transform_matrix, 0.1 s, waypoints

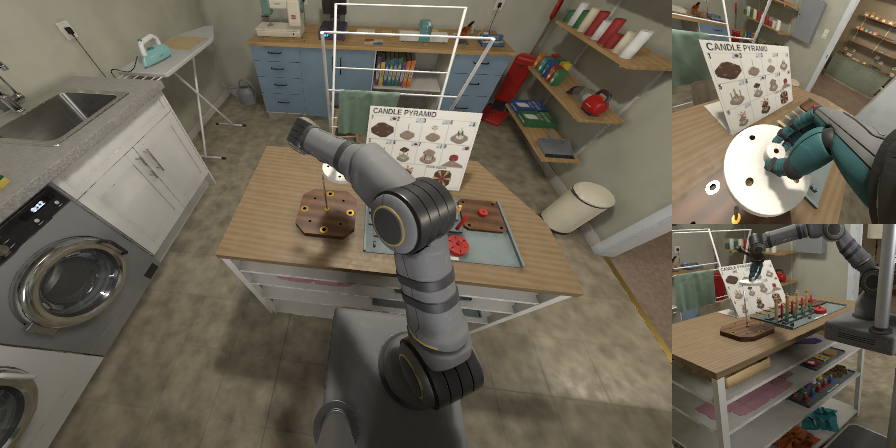R 561 207 254, 41 11 -91, 26 -97 0, 18, tips 13 19 104, 20 50 106, 5 49 105. Base. Camera 12 167 708, 58 6 -81, 11 -99 0
matrix: 0.875 0.260 0.409 0.561 0.235 -0.966 0.111 0.207 0.424 -0.001 -0.906 0.254; gripper: 0.018; thumb: 0.013 0.019 0.104; index: 0.020 0.050 0.106; middle: 0.005 0.049 0.105
base: 0.000 0.000 0.000

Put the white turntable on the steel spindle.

matrix: 0.886 0.245 0.394 0.556 0.237 -0.969 0.069 0.263 0.398 0.032 -0.917 0.242; gripper: 0.003; thumb: 0.015 0.036 0.100; index: 0.018 0.040 0.102; middle: 0.005 0.041 0.101
